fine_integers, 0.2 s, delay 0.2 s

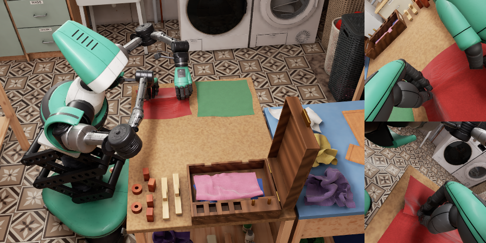R 348 119 41, 1 0 -100, -21 98 0, 0, tips 14 39 123, 21 45 124, 5 48 126, -13 47 122, -28 49 109. L 497 141 40, 2 0 -100, -21 98 -1, 0, tips 15 -41 125, 21 -54 126, 4 -51 127, -13 -47 122, -28 -49 109. Base. Camera 778 -1155 1171, -15 70 -70, 98 17 -4
34832,11903,4082,-3289,31147,-28,0,1364,3932,12350,2129,4514,12387,484,4757,12597,-1289,4709,12205,-2772,4915,10919,49730,14062,3997,-3292,31032,-82,0,1501,-4128,12501,2120,-5397,12604,432,-5084,12665,-1283,-4701,12186,-2768,-4934,10939,0,0,0

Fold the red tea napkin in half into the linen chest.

34884,11911,5323,-3280,31151,-27,0,1663,5527,11724,1982,3757,12071,447,4195,12316,-1286,4787,12200,-2768,4910,10919,49767,14119,5287,-3293,31036,-73,0,1672,-6037,11742,2017,-4359,12129,478,-4317,12295,-1283,-4693,12186,-2766,-4929,10939,-2,11,1
